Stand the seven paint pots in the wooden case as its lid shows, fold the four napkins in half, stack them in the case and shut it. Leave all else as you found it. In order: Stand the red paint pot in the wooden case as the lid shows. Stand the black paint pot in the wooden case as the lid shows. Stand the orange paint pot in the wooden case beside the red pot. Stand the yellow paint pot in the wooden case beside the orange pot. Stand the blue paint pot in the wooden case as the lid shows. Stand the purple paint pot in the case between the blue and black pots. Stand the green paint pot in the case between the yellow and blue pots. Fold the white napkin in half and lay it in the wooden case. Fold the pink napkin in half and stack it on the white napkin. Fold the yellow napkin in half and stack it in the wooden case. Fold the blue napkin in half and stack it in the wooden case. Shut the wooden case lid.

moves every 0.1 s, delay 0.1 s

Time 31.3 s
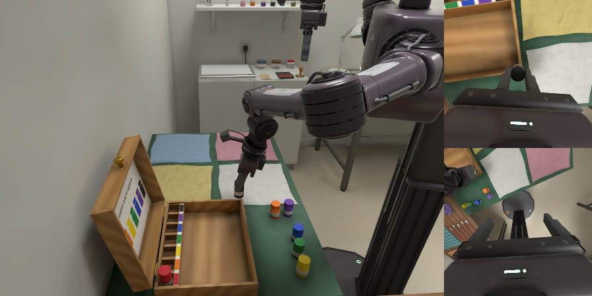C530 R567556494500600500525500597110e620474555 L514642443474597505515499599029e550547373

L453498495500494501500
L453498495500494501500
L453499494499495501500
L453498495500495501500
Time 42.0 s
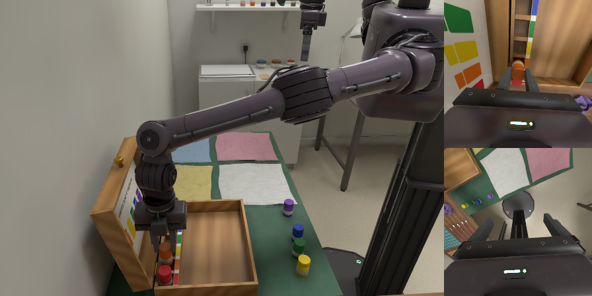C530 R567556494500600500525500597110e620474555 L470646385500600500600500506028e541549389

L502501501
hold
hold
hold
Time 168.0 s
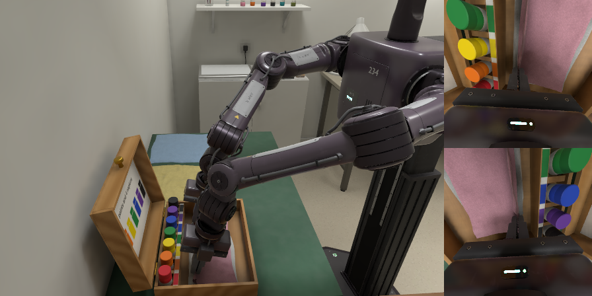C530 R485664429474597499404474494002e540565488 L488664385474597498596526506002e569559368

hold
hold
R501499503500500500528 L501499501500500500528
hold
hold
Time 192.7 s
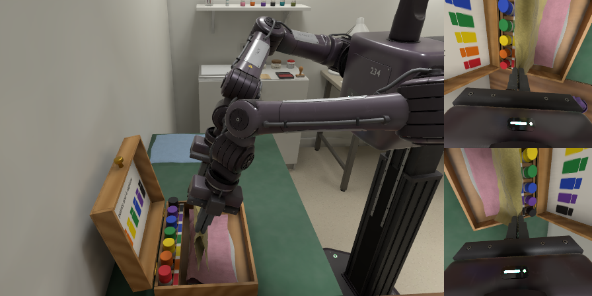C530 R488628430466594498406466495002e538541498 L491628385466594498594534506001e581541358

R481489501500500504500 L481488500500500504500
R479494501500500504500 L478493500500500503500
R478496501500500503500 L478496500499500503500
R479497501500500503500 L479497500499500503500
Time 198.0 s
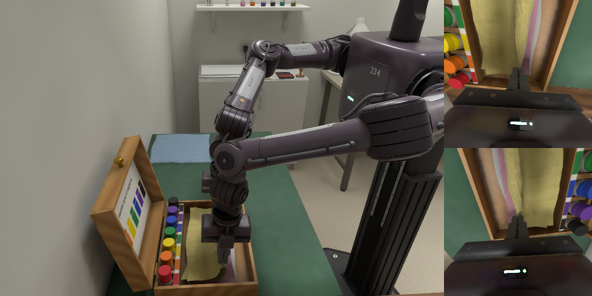C530 R503656430495600500400495494002e537558493 L505655386496600500600504506001e572552364

R509510502500500497500 L510510501
R509509502 L509509501
R509509502500500500500 L508508501
R508508502 L508508501
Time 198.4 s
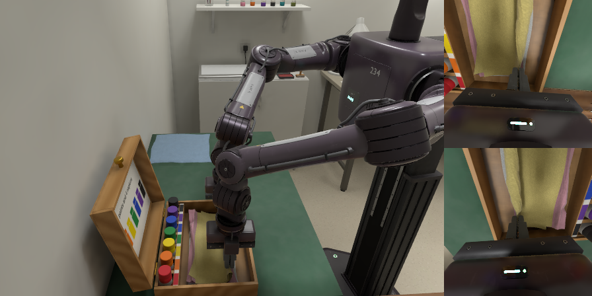C530 R507661431500600500400500494002e537561493 L509660386499600500600501506001e572554364

R506506502 L507507501
R504503502
L502500501
hold
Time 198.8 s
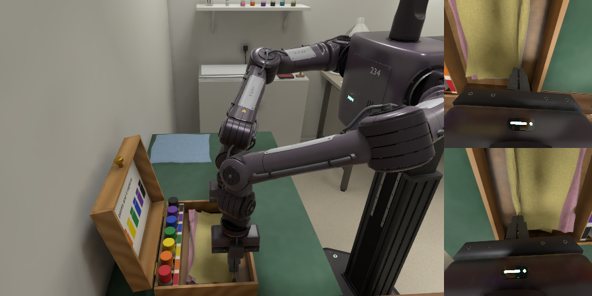C530 R509663431500600500400500494002e536563493 L512663386499600500600501506001e573556363

hold
hold
R501500501500500500526 L501499500500500499526
hold
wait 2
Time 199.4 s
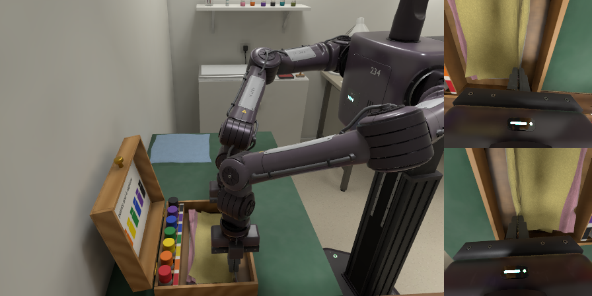C530 R509664431500600500400500494002e536563493 L512663386500600500600500506001e573556363

hold
hold
hold
hold
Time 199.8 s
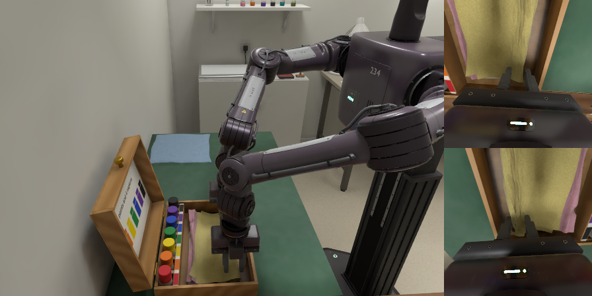C530 R509664431500600500400500494028e536563493 L512663386500600500600500506027e573556363

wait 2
R502491502 L501492501
R502483502 L502484501
R502478502 L502477502
R502477502500500500503 L503476503500500500503
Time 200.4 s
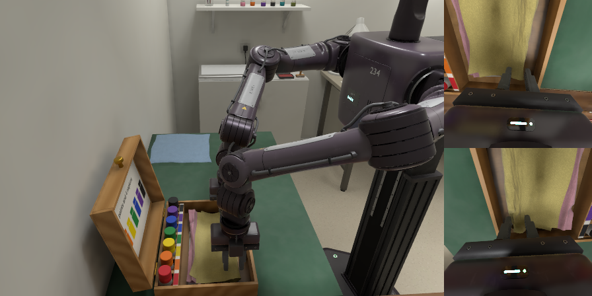C530 R509660431500600500400500494028e536561494 L512660386500600500600500506027e573554362

R501478504e500486502 L502477504
R498480508500499500508 L501481508499499500508
R491486519500496500500 L498486520499496500500
R485491530500493500505 L495490531500493500505
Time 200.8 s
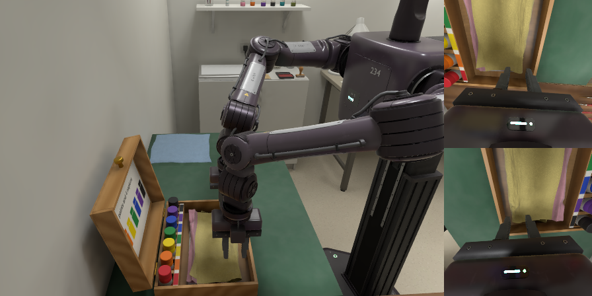C530 R509651432500600500400500493036e535555497 L512651387500600500600500507036e575550361

R481494536500491500500 L493493538500491500500e485500520
R480494537500490500505 L494495540500490500506e483501524
R479494538500490500500 L494495541500491500500
R480495537500491500506 L494495540500491500505
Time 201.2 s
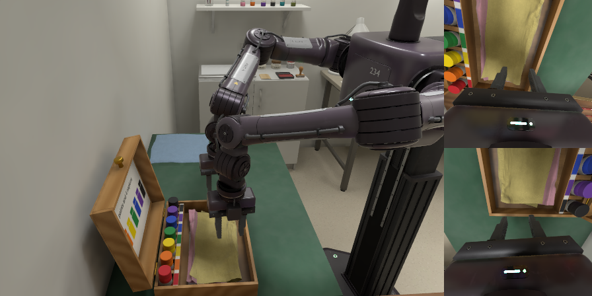C530 R501648446500600500402500481046e533551508 L509648403500600500598500519047e569549369

R480495536500491500500 L494495538500491500500
R482495534500492500500 L494495536500491500500
R486496527500494500500e501494510 L496496529500493500500
R490497518500495500500 L498497520500496500500
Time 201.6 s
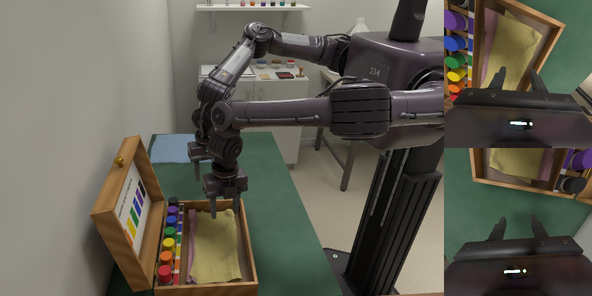C530 R491646462500600500405500467052e532548518 L506646419500600500594500533052e563551379

R496498509 L500498509
R500499502500500500503 L501499502501499501503
hold
L502499499500500500500
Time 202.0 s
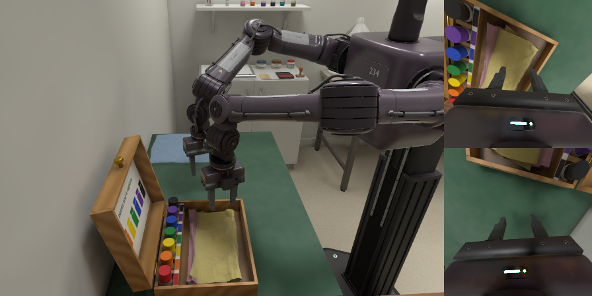C530 R488645467500600499407500463052e533547520 L505645425500600500593500537052e561552383

hold
L501499500
hold
hold
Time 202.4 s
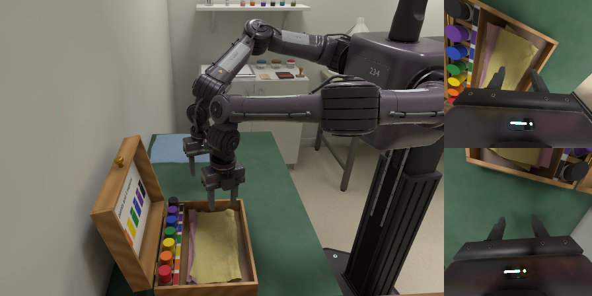C530 R488645466500600499407500464055e533547520 L505645425500600500593500537055e561552383

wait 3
R501499499 L502500499
hold
hold
R502499500 L501499500
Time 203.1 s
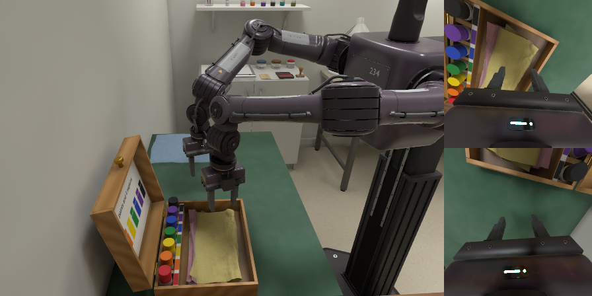C530 R488645466500600499407500464055e533547520 L505645424500600500593500537055e561552383

hold
B501497498
B504487491
B507473482
B510460474
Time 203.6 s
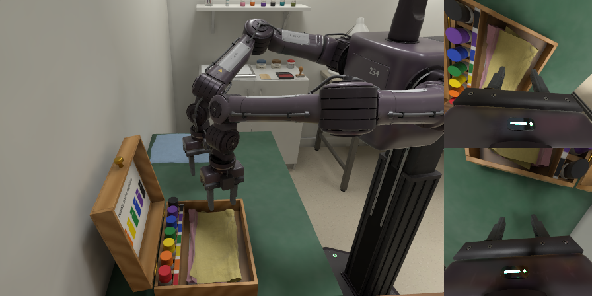C530 R488645468500600500406500465055e532547523 L504645427500600500593500536055e559552385

B512451468
B514446465
B514446464
B512450467
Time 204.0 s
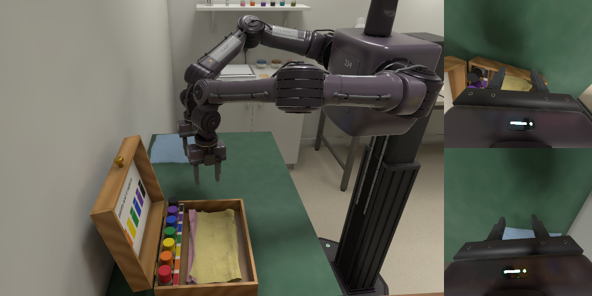C530 R478646503500600499404500474055e529547552 L491646460500600500596500527055e543552412

B510459472
B508470480
B504483489
B502492494
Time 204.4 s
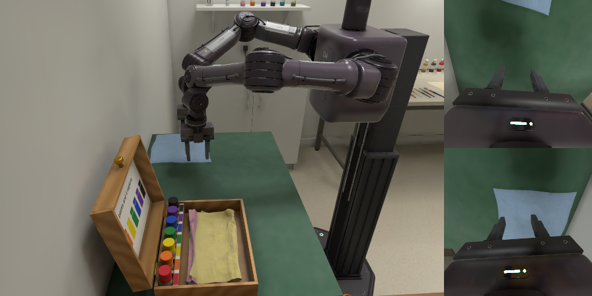C530 R474645534500600499402500482055e528546578 L482645490500600499598500518055e530552437

B506488488
B513474476
B518462467
B520459464
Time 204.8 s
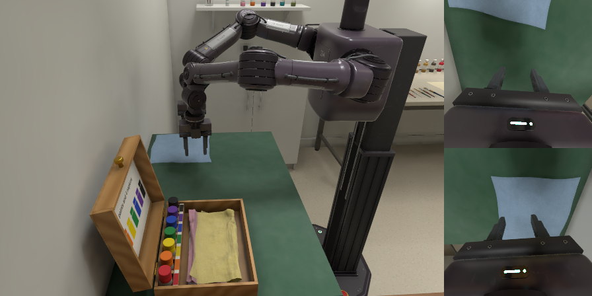C530 R473644543500600501401500486055e528547588 L479645499500600501599500515055e524552448

R500501508499500500500 B517465470
B509479483
hold
hold
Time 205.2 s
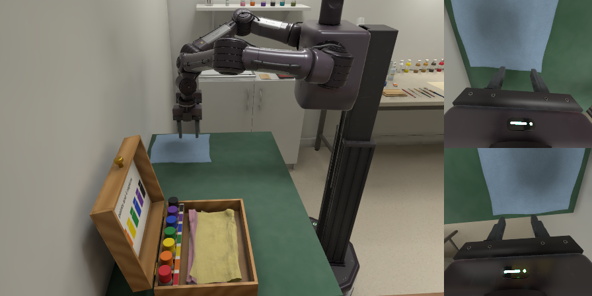C530 R468647577500600498400500495055e528546611 L470646532500600498600500506055e512552471

hold
hold
hold
hold
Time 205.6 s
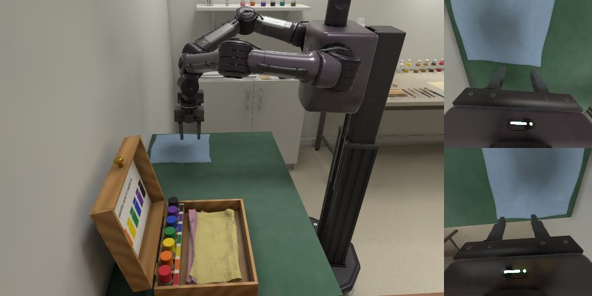C530 R470645570500600500400500494055e528546609 L472645526500600501600500506055e513552470

hold
hold
hold
hold
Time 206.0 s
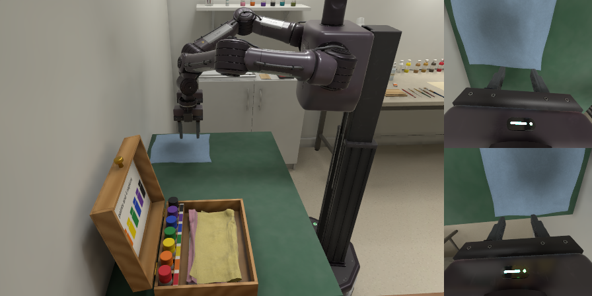C530 R469645573500600499400500494055e528546610 L472645528500600500600500506055e512552471

R497505500 L497505500
R494512501 L494512500
R491517500 L491517499
R489520498 L489520498
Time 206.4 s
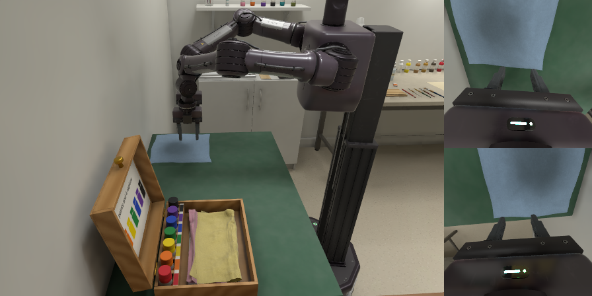C530 R467648573500600500400500494055e527548608 L470648528500600500600500506055e512553472

R489521498 L489521498
R489521499 L489521499
R489521499 L489521498
R490521500 L490521499
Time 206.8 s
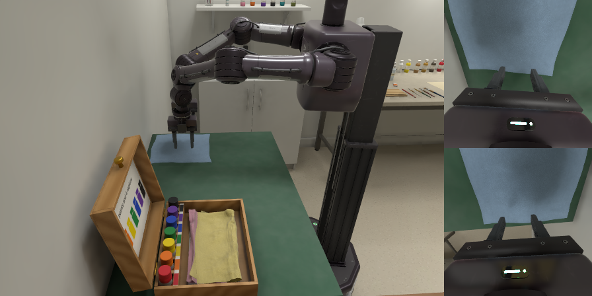C530 R462657572500600499400500494055e525556601 L465657527500600500600500506055e512559477

R493517500501499501500e496525480 L492517499
R496513499e499521484 L495513499
R500511500500500500500 L499511500
R501510500 L502510499
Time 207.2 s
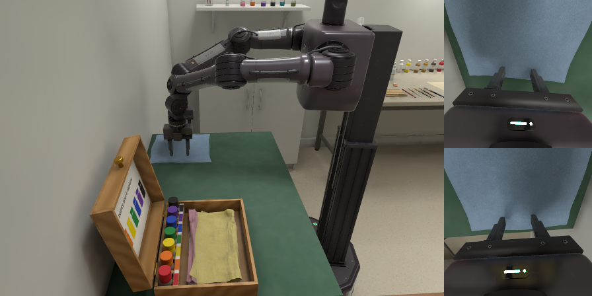C530 R458665572500600500400500493055e524564595 L460665527500600500600500506055e512565482

R501508500 L501508499
R503507500 L501507499
R502503501 L502504500
R503501501500500500497 L502501500500500500497
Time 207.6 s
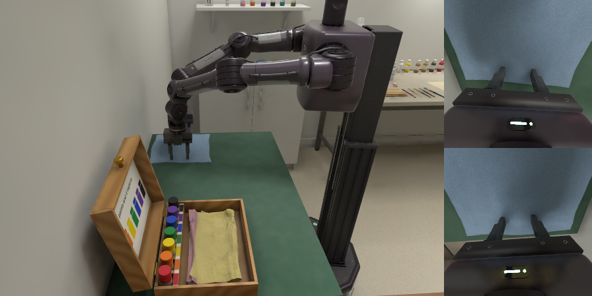C530 R457669571500600500400500493055e524568592 L460669527500600500600500506054e512568483

hold
hold
R502501501500500500509 L502501499500500500509
L502501499500500500490
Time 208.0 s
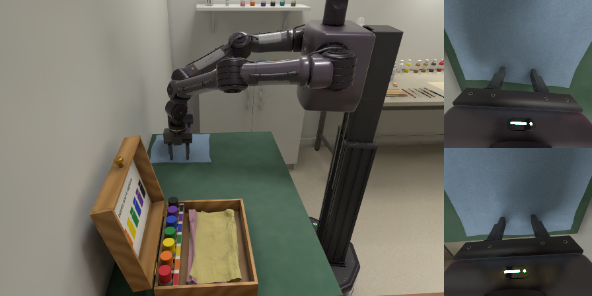C530 R457669571500600500400500493053e524568592 L460669527500600500600500506054e513568484

hold
hold
hold
L502501500500500500510
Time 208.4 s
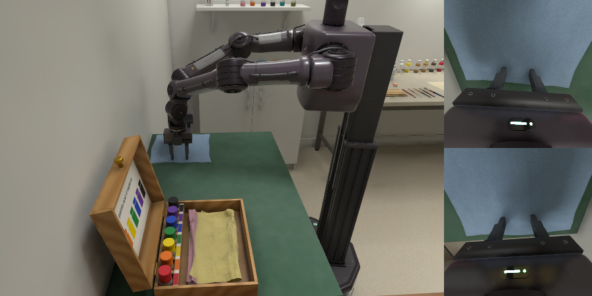C530 R457669571500600500400500493054e524568592 L460669527500600500600500506044e512568483

hold
hold
R503501501501501500493 L502501500500500500493
L502501499500500500493
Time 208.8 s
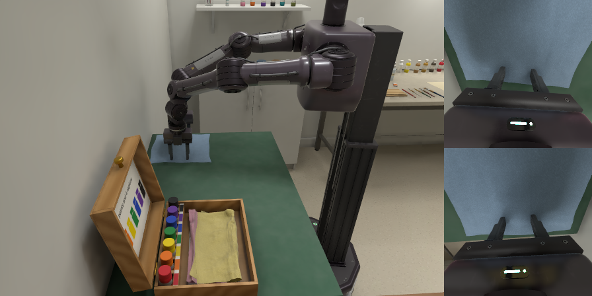C530 R457669572500600500400500493054e524568592 L460669527500600500600500506054e513568484

R503501501500500500500
R503501501500500500504
L502501500500500500493
R502501500500500500493 L502501500500500500493
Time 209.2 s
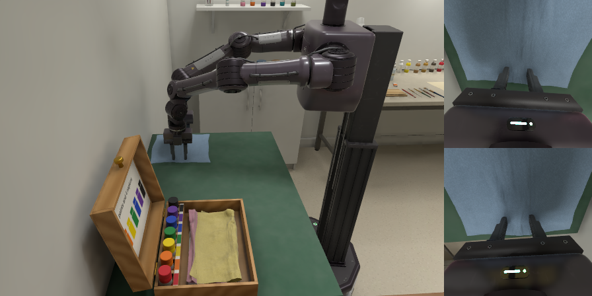C530 R457669572500600500400500494047e524568592 L460669527500600500600500506041e512568483

L502501499500500500493
hold
R503501500500500500504
R503501500500500500504 L502501500500500500493
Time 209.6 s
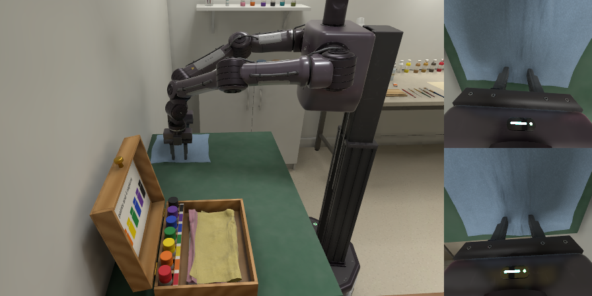C530 R457669572500600500400500494040e524568592 L460669527500600500600500506033e512568483

R503501500500500500504
hold
hold
R502501500500500500504
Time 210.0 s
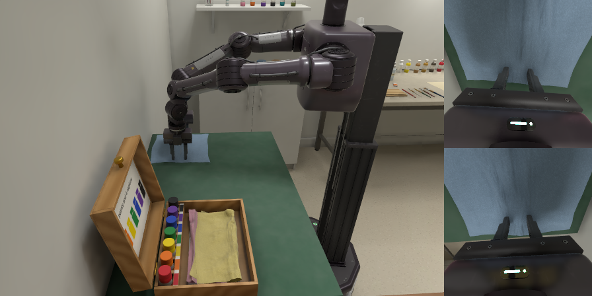C530 R457669572500600500400500494035e524568592 L460669527500600500600500506037e513568484

R502501500500500500504 L502501499500500500493
R502501501500500500504
R503501501500500500504 L502501499500500500493
R503501501500500500504
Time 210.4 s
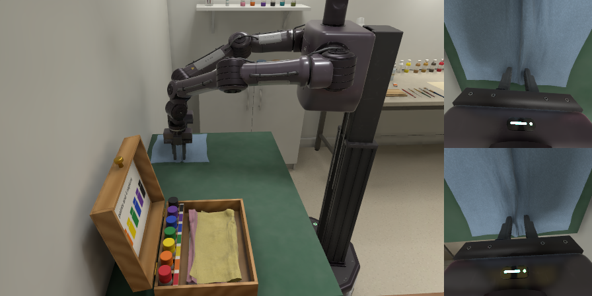C530 R457669572500600500400500494023e524568592 L460669527500600500600500506020e513568483

R503501500500500500504 L502501499500500500493
R502501500500500500504
R502501500500500500504 L501501499500500500496
R502501500500500500504
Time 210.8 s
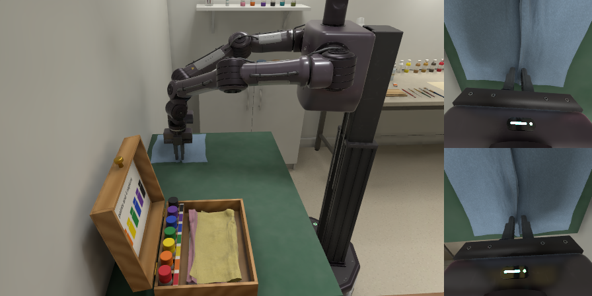C530 R457669572500600500400500494012e524568592 L460669527500600500600500506008e512568483

R503501500500500500504 L502501499500500500497
R502501500500500500504
R502501500500500500504 L501501499500500500497
R501501500500500501504
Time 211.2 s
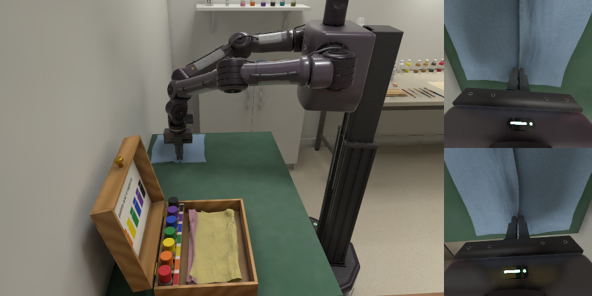C530 R458669572500600500400500494002e524568592 L460669527500600500600500506002e512568483

R501501501500500501504
R501501500500500500500 L501501499500500500504
hold
hold
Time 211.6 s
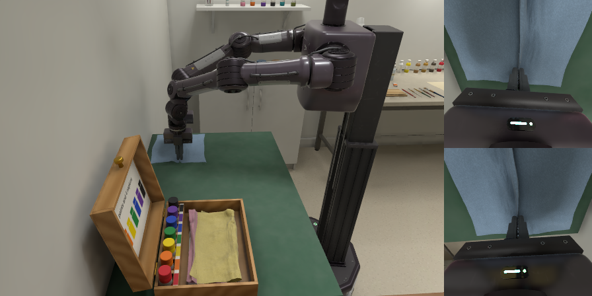C530 R458669572500600500400500494002e524568592 L460669527500600500600500506002e513568484

hold
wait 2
R502497500 L501497499
R502491500 L501492499
R502484500 L502484499
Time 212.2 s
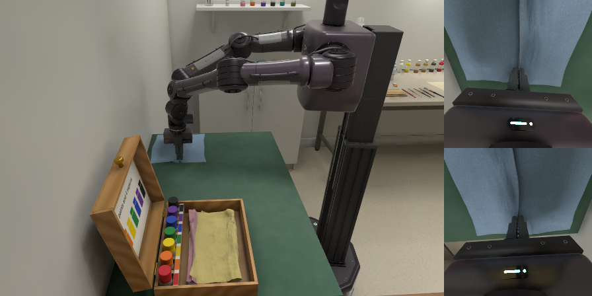C530 R458669572500600500400500494002e524568592 L460669527500600500600500506002e512568483

R503478500 L504478499
R505476500 L504475499
R504475500 L503476499
R503476500 L502476499e499485500
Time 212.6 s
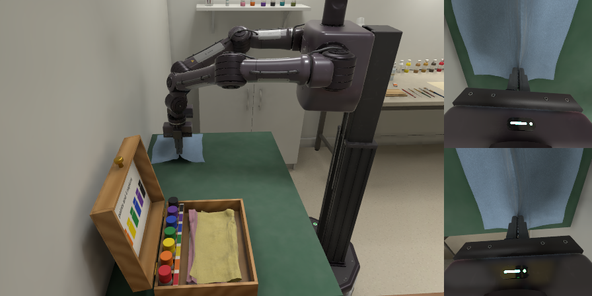C530 R458661571500600500400500494002e524562596 L461661527500600500600500506002e512563480

R502477500 L502476499
R503476500 L502476499
R503475500 L503476499
R503476500 L503476499
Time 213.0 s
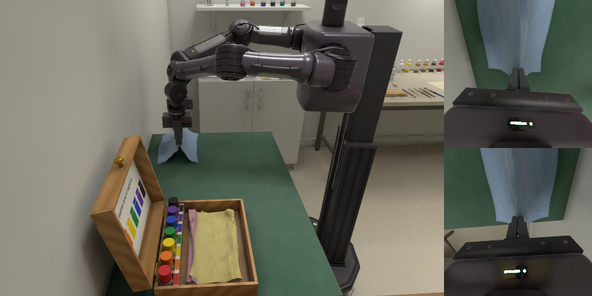C530 R458651571500600500400500494002e524556599 L461651527500600500600500506002e512556478

R503476500 L503476499
R505478498 L503478498e502486500
R507480496 L504479496e503482498
R509481493500501501500 L507481492500501501500e503484491
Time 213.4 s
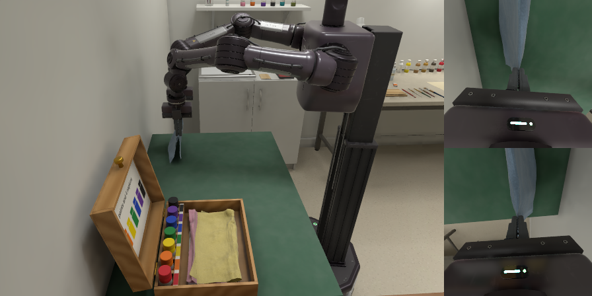C530 R459640571500600500400500494002e525550600 L461641526500600500600500506002e513550476

R513484489500503502500 L511484488500502502500
R520486483500504502500e504488507 L514487482500503502500
R524488478500504502500 L517488477500504502500
R526488476500504503500 L518488475500505502500
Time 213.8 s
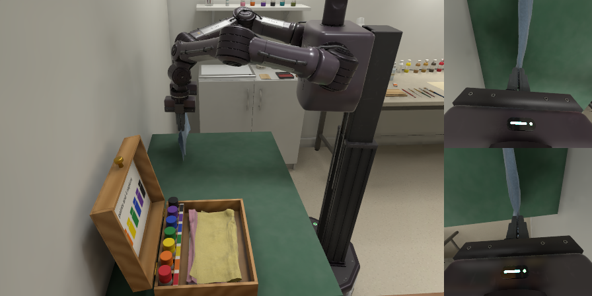C530 R464633566498600500400498497002e527544605 L465634521498600500600502503002e514543467

R526488475500505503500e504486500 L519489475500505503500
R525489476500505502500e503486496 L518489476500504503500
R525490476500504502500e502491496 L518489476500504502500
R526492475500504502500e502489492 L519492476500505501500
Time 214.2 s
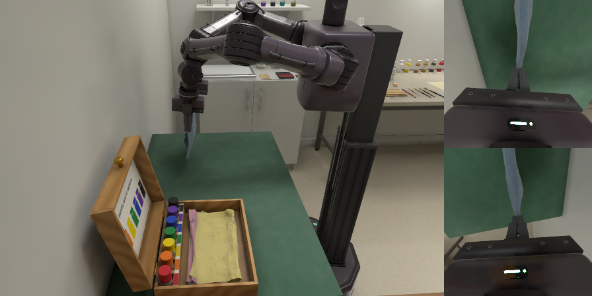C530 R475628556493600501400493504002e530538607 L473629511493600501600507496002e519539452

R527494474500505501500e501489488 L519494475500505501500
R528496472500505500500 L520497473500505500500
R529499471500505499500 L521499472499506500500
R529500471500506499500e498494481 L520500472499506500500
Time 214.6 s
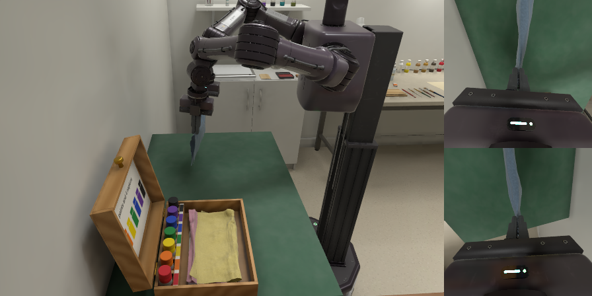C530 R487626544491600501401491511002e530534603 L481626499492600502599508489002e526538438

R528499471499506500500e500490479 L520499473500505499500
R527499473500505500500 L520499475500505499500
R526500476500504499500 L518499477499505499500
R522500480499504499500 L515500481499504499500
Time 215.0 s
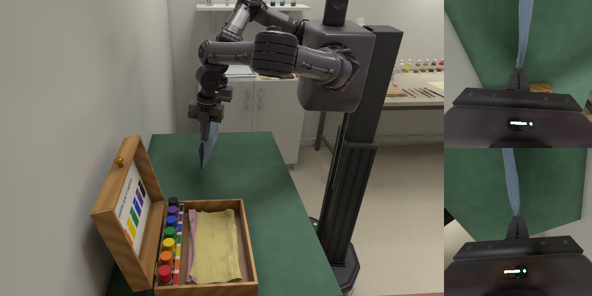C530 R499626531492600502402492520002e530531595 L490626487492600502598508480002e535539426

R517500484499503499500 L512499485500503500500
R513500489500502500500e500499488 L509499489500502500500e510500490
R509499492500502500500e501496490 L507499493
R505499497e501497494 L504499497499501500500
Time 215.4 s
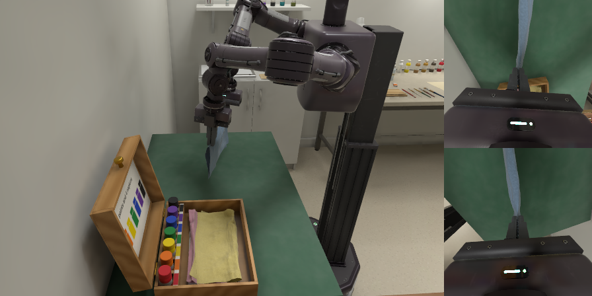C530 R506626523493600502403493524002e529532590 L495626480493600502597507475002e541541420

R502499500
hold
hold
hold
